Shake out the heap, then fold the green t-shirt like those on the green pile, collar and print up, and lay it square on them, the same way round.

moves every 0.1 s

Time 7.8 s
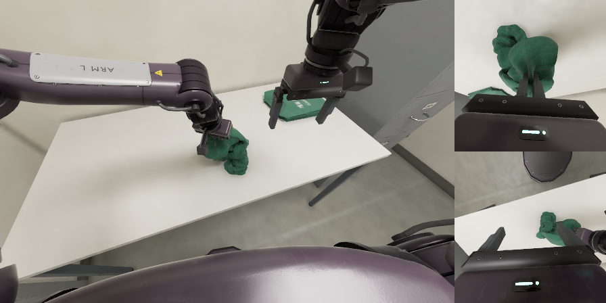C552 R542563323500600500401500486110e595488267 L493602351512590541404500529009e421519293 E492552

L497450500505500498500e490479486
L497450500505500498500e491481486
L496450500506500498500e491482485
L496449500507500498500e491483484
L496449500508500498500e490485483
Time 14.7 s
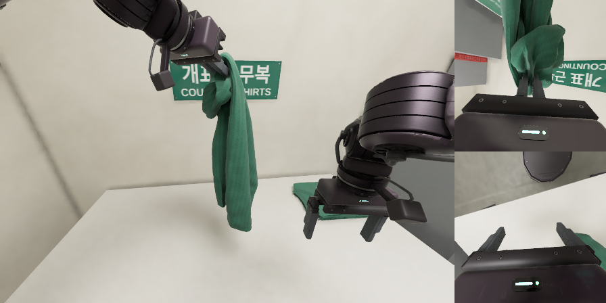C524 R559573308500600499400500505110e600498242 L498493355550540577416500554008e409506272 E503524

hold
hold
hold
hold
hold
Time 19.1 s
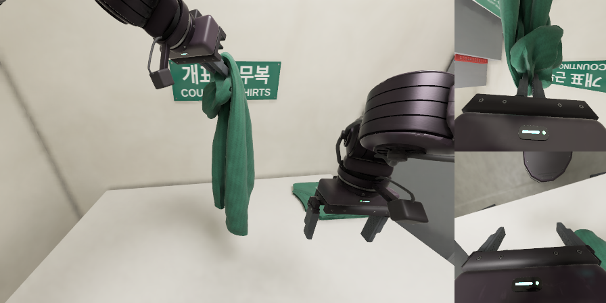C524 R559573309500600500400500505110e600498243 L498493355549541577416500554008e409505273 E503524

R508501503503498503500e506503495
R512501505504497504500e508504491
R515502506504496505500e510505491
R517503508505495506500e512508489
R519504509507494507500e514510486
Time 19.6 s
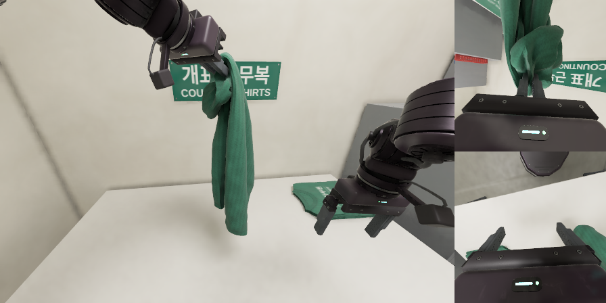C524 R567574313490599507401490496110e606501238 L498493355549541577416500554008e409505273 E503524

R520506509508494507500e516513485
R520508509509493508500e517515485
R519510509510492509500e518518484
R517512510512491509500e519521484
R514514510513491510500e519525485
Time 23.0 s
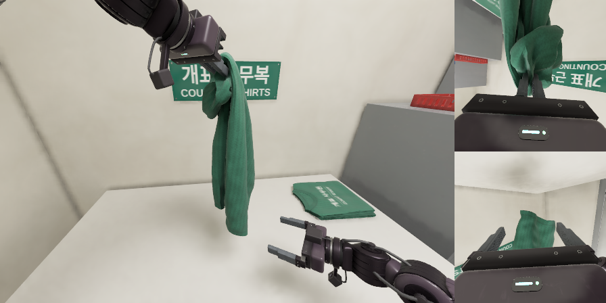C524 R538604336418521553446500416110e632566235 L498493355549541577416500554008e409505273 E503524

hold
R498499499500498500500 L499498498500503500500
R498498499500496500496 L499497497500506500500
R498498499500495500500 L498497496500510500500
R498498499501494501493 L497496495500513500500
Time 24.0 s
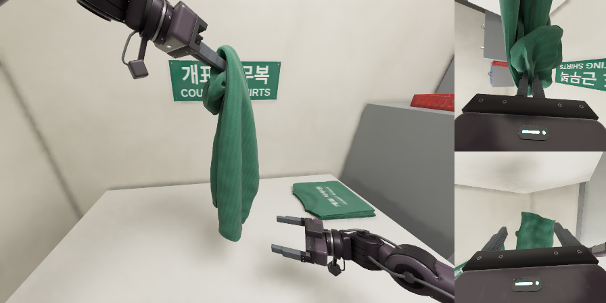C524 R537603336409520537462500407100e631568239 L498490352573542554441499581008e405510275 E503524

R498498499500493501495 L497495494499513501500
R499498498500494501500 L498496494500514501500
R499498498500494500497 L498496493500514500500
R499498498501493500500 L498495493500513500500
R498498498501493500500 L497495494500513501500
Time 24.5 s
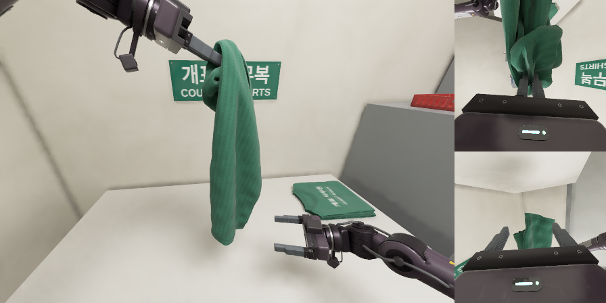C524 R537602335405519525475500403092e630570243 L497487349583544533464499593008e408510277 E503524

R498498498500494500500 L498495494500513501500
R499499498500494500495 L498495493499513500500
R499499498500493500500 L497496493499513500500
R499498499500493500497 L497496493500514501500e517489499
R499498499500494500500 L497495493500514501500
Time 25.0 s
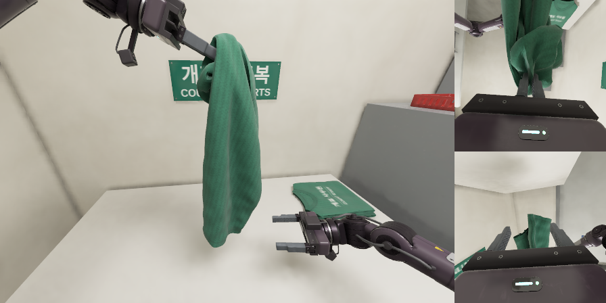C524 R536602335403518513487500401084e629572249 L496485346588546510489499599008e415505276 E503524

R499498498500494501497 L496495493500513500500
R499498497501493501500 L497495493500513500500
R499498498501494500500 L496496494500513500500
R499498499500495500500 L497497494500511500500
R499499498500496500500 L497498495499507500500
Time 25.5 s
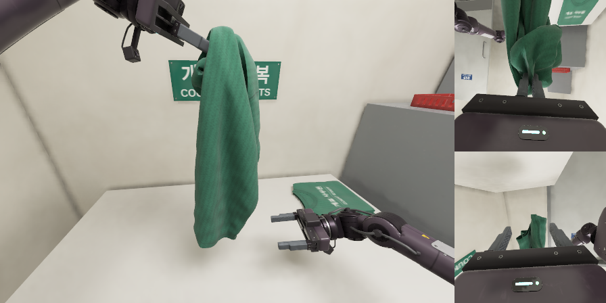C524 R536601335401517502498500400081e627573254 L495483343588547490512499599008e424501277 E503524

L498498496499504500500
R499498498500499500503 L498499497
hold
hold
R499500499500501500496
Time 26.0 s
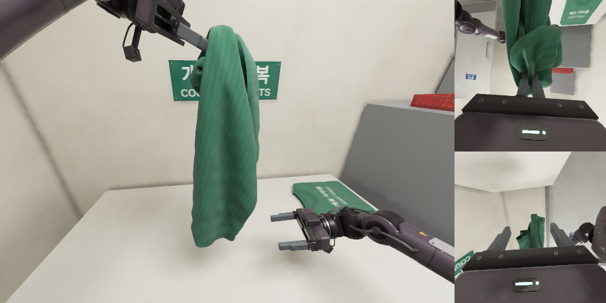C524 R536601334401517501499500400084e626573255 L494483343588547488514500599008e426501278 E503524

hold
hold
R499499499500500500506
hold
hold
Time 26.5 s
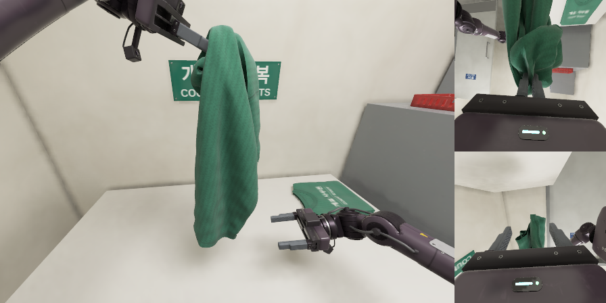C524 R536601334401517501499500400080e626573255 L494483343588547488513500599008e426501278 E503524

hold
hold
L498499497
hold
L499500497
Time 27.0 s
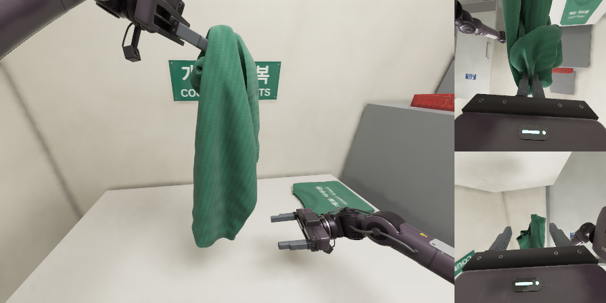C524 R536601334401517501499500400080e626573255 L494483343588547488513500599008e426501278 E503524

L499500497
hold
hold
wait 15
R493498497500499500503
R485497496500498501494
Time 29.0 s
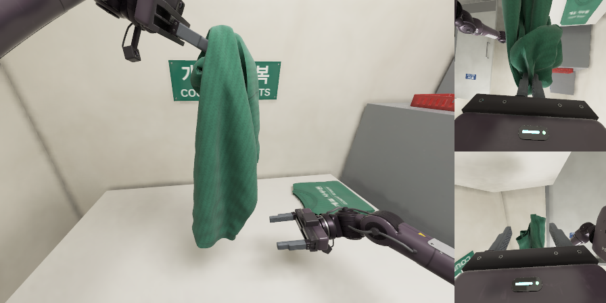C524 R534601334401517500500500400080e626573255 L494483343588547488513500599008e425501278 E503524

R477496495500497502500
R471496494500497502489e494503513
R469496493500497502500e493505513
R469495493500497503495
R470496494500497503500 L499499498
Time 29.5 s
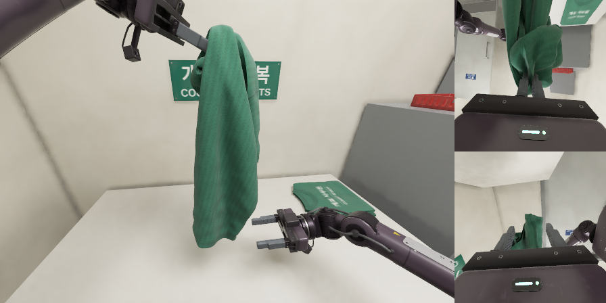C524 R519599331401512494506500400066e623576261 L494483343588547488513500599008e426501278 E503524

R470497494500497502500
R470498494500497501500
R469498495501497501500
R469498496500498501500
R471498496500498501500
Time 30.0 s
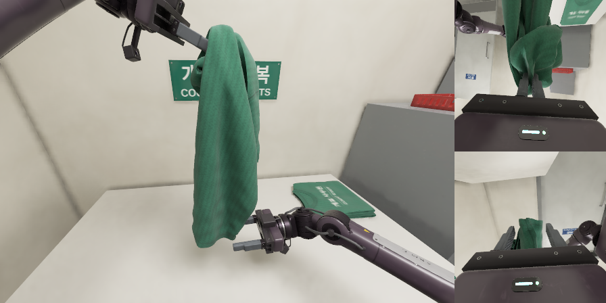C524 R502598329401509489511500401066e617581269 L494483343588547488513500599008e426501278 E503524

R477498496
R483499497500499500500
R491499497
hold
hold
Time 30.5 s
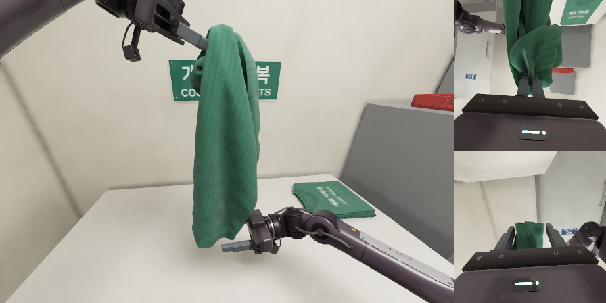C524 R496598328401509487513500401066e613583273 L494483343588547488513500599008e426501278 E503524

hold
hold
hold
R500500499500500500478
hold
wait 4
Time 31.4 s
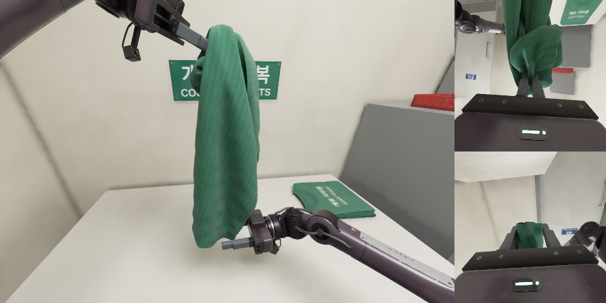C524 R496598328401509487513500401044e613583273 L494483343588547488513500599008e426501278 E503524

hold
hold
R500499499500500500478
hold
hold
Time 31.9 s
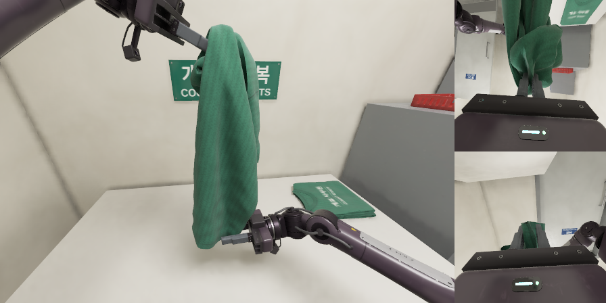C524 R496598328401509487513500401022e613583273 L494483343588547488513500599008e426501278 E503524

hold
R499499499500500500490
R499499499500500500490
R500499499501500500494
R500499498501500500494
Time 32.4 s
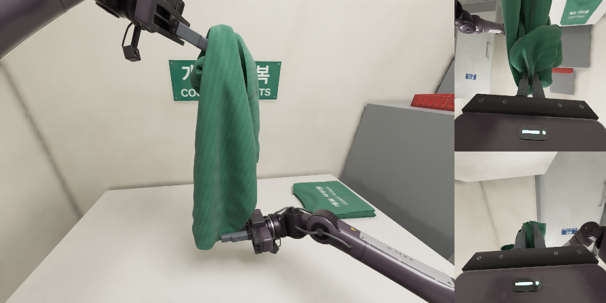C524 R496598328401509487513500401012e613583273 L494483343588547488513500599008e426501278 E503524

R500500498500500500494
hold
hold
hold
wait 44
R508494501500501499500 L492501499500498500500
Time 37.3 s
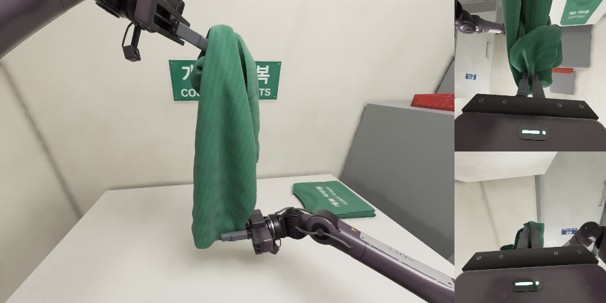C524 R496598328401509487513500401003e613583273 L494483343588547488513500599008e426501278 E503524

R518487503500503497500 L484503499500497501500
R528481504500505495500 L475506499501496501500
R535476505500506495500e518479483 L469508500501494502500
R537473505500507494500 L466510501500493502500
R535470506500507494500 L468511501500493502500
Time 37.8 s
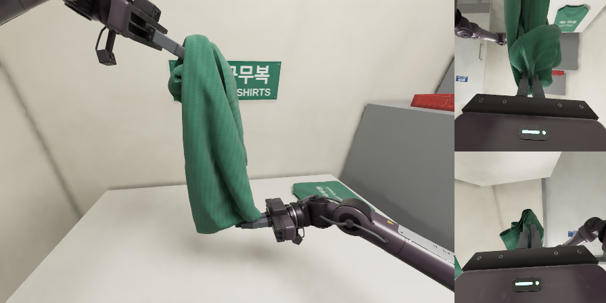C524 R512587331402517497502499400003e622574264 L481487344587549497504500600008e416501272 E503524

R532468507500507494500 L469513502500492502500
R529465507500507493500 L471515503500492502500
R522461506500508492500 L474516502500492502500
R514457505500509493500 L477518501500492503500
R506455504500508495500 L481520500500493504500
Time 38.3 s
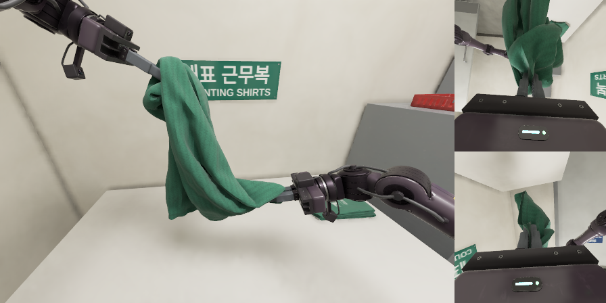C524 R526567336405530512487500401003e627564258 L465496346584553510488500599008e405504265 E503524

R502454504500507496500 L485521500499495504500
R500453504499506497500e494482513 L487522501499496503500
R500453504499506498500 L488523501499496503500
R500452503500506498500 L489523500499496503500
R500452501500506498500 L490523498500496503500
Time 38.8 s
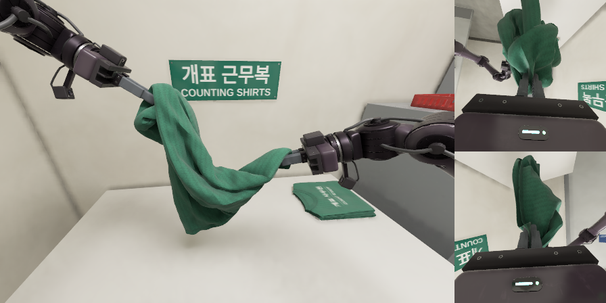C524 R527541338410536524475500403003e624555263 L458509347580558516479501598008e398508262 E503524

R501452501500506498500 L492523498500496503500
R501453501500506498500 L493523499499496503500e491511503
R500453501499505498500 L495525500499496503500e491512504
R500454501499505498500 L497525500499496503500e490514503
R500463500500504498500 L498519499500497503500e493512504
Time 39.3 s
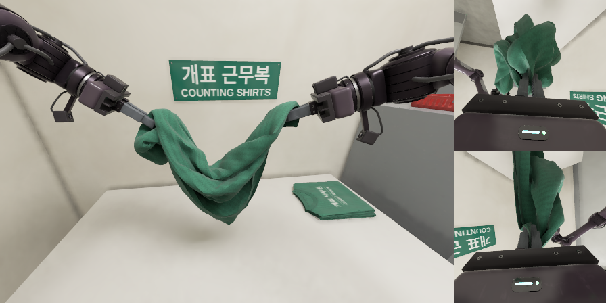C524 R528515340414540532464499407003e617540271 L455523347575563522472500596008e391515261 E503524

R501473499500503499500 L498513498500498502500e495509504
R501485498500502500500 L500506498
hold
R502500499
hold
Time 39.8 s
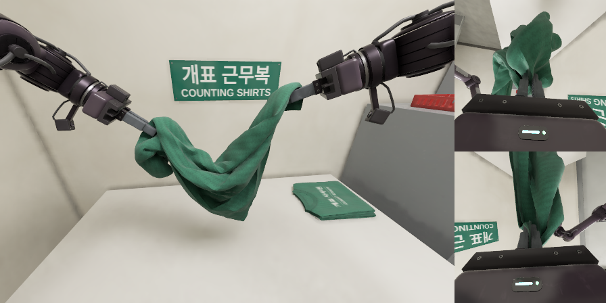C524 R528508340416541535462500408003e614535272 L454527347573564523470500595008e389518262 E503524

hold
hold
L501499498
hold
R501499498
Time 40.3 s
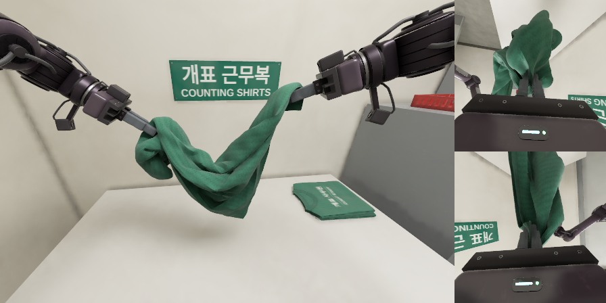C524 R528508340416540535462500408003e614535272 L455527347573564523470500595008e389518262 E503524

hold
hold
hold
hold
hold
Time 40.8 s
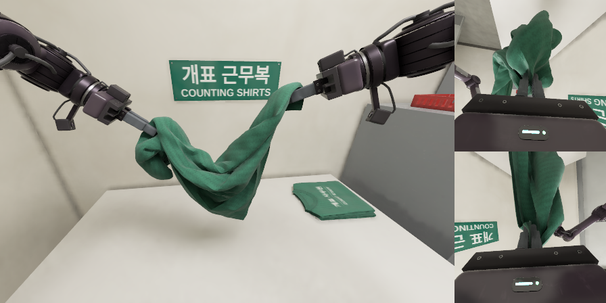C524 R528508340416540535462500408003e615535272 L455527347573564523470500595008e389518262 E503524

hold
hold
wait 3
L500499499500500500540
L500499499500500500540
L501499498500500500540
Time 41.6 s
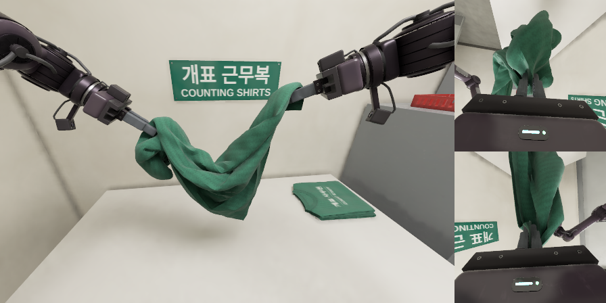C524 R528508340416540535462500408003e615535272 L455527348573564523470500596016e389518262 E503524

L501499498500500500540
L500500498500500500540
L500500499500500500540
L500500499500500500536
hold
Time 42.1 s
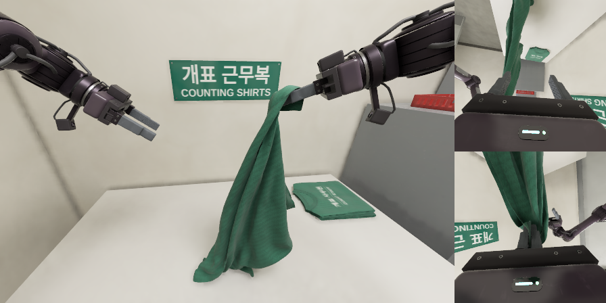C524 R528508340416541535462500408003e615535272 L455527347573564522471500596088e389518262 E503524

hold
hold
hold
hold
hold
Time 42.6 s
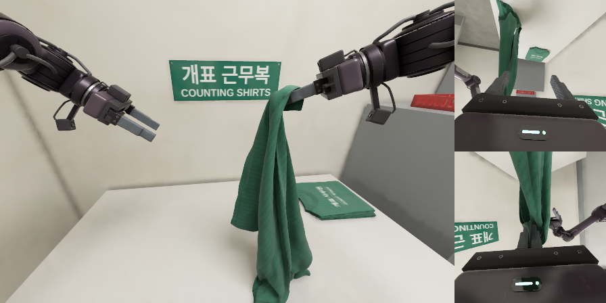C524 R528508340416541535462500408003e614535272 L455527347573564522471500596088e389518262 E503524

hold
hold
hold
hold
hold
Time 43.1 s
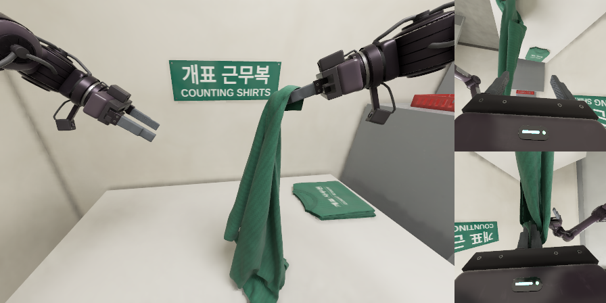C524 R528508340416541535462500408003e614535272 L455527347573564522471500596088e389518262 E503524

hold
hold
hold
hold
hold
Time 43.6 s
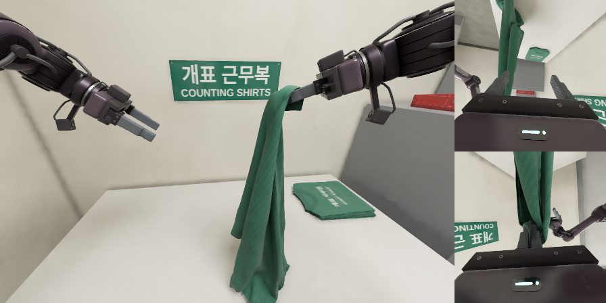C524 R528508340416541535462500408003e614535272 L455527347573564522471500596088e389518262 E503524

hold
hold
hold
hold
hold
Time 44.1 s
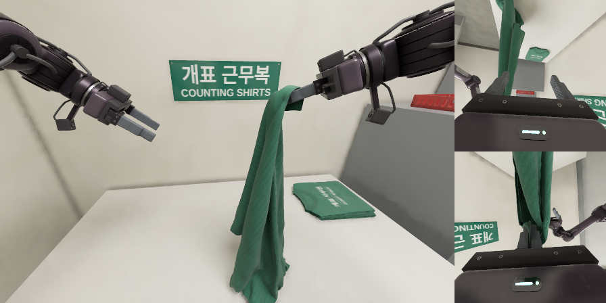C524 R528508340416541535462500408003e614535272 L455527347573564522471500596088e389518262 E503524

hold
hold
hold
hold
hold
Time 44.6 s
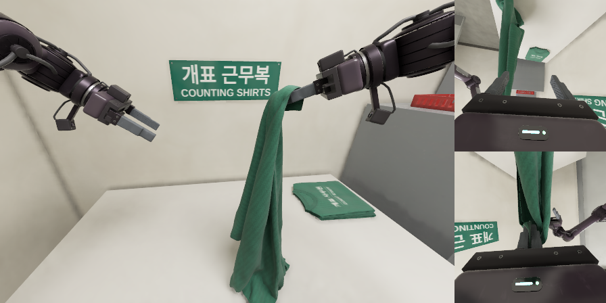C524 R528508340416541535462500408003e614535272 L455527347573564522471500596088e389518262 E503524

hold
hold
hold
hold
hold
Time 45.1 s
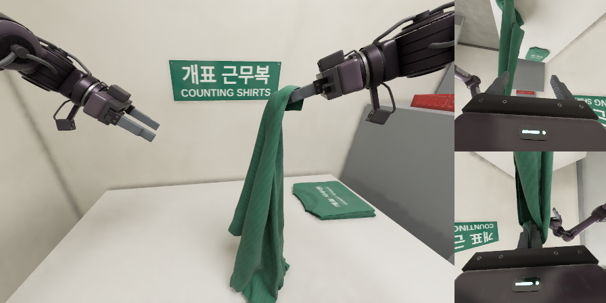C524 R528508340416541535462500408003e614535272 L455527347573564522471500596088e389518262 E503524

hold
hold
hold
R500498498 L500500498501500500504
R498490499500501500500 L500503498501500499500
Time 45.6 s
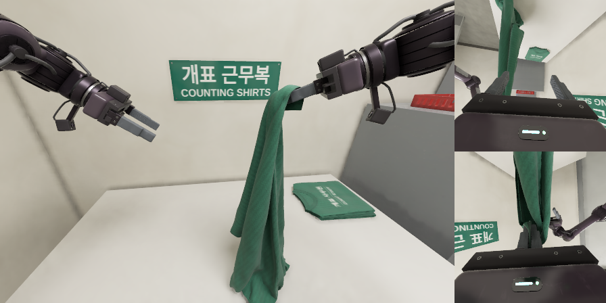C524 R528507340416541535461500408003e614534272 L455527347573564523471500596088e389518262 E503524

R495481501501502501500 L499508497501500497505
R491470502501503502500e488478501 L497515496502500495500
R489461503501503502500e484470499 L497519495502500493508
R488457503502504502500e479469501 L496519495502500492500
R489458503501504502500e476470501 L496519495502500492504
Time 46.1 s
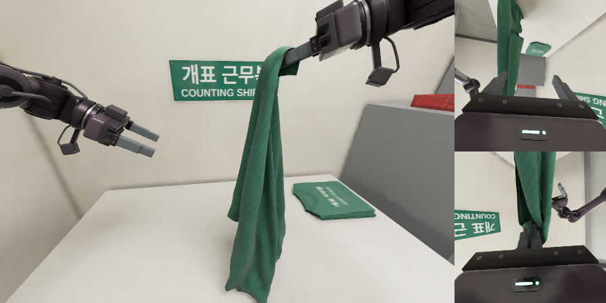C524 R523488342417538541456500410003e607522272 L453537346580554525470500596101e381530259 E503524

R490458503501504502500e476468496 L498520495502500493500
R491457504502504502500e473468494 L498520496503500493504
R491457504502504503500e469470494 L498519495503500493500
R490458503501504503500 L498519495502500493503
R490458503501504502500 L498519495502500493500
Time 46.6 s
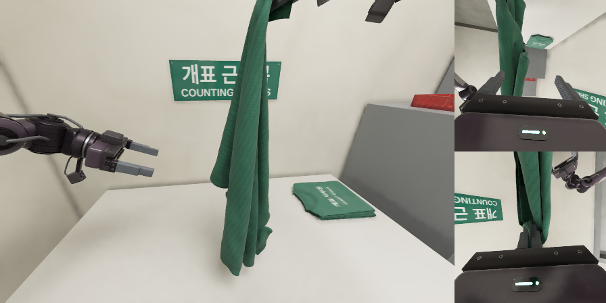C524 R517465345418534547450500413003e590504268 L452548344587542527470500596108e374545252 E503524

R490460504501504502500e455470487 L497519495502500493500
R492467503501504502500e460479489 L497516496502500494500
R497476501501503502500e466488494 L499510496501500496500
R501486500 L502505498
L503501499
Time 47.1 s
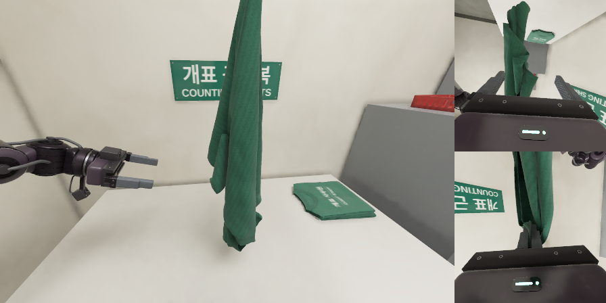C524 R514452347420532551446500416003e571493263 L451555343590534528470500595108e373552247 E503524

hold
R503500499501500501500
hold
hold
hold
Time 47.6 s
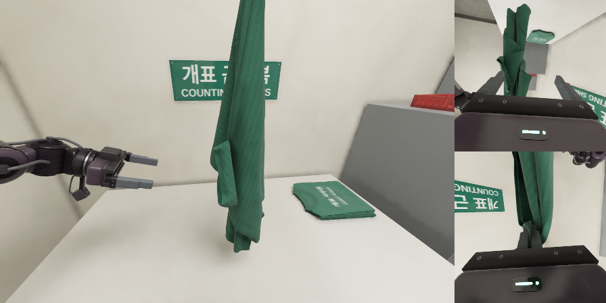C524 R514452347420531551446500416003e571493263 L451555343590535528470500595108e372552247 E503524

hold
L502499499
R502500498
L502499499
R502500497
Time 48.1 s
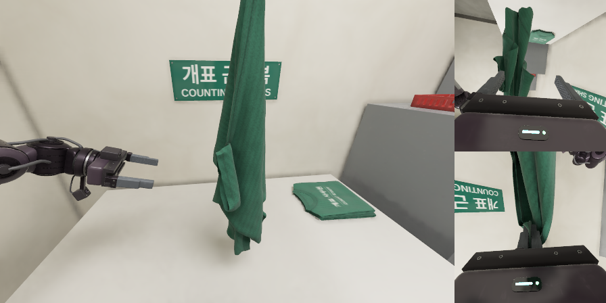C524 R514452347420531551446500416003e572493263 L451555343590535528470500595108e372552247 E503524

hold
hold
hold
hold
hold
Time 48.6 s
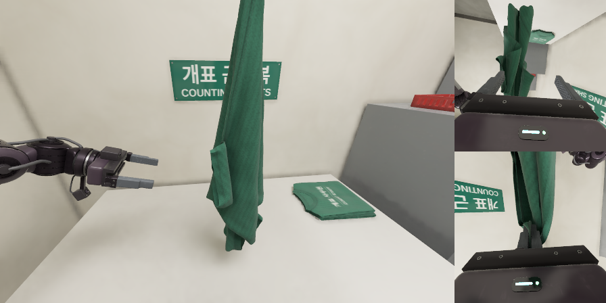C524 R514452347420531551446500416003e572493263 L451555343590535528470500595108e372552247 E503524

hold
hold
hold
hold
hold
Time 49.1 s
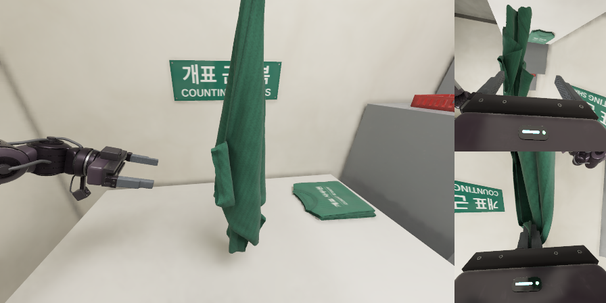C524 R514452347420531551446500416003e572493263 L451555343590535528470500595108e372552247 E503524

hold
hold
hold
hold
hold
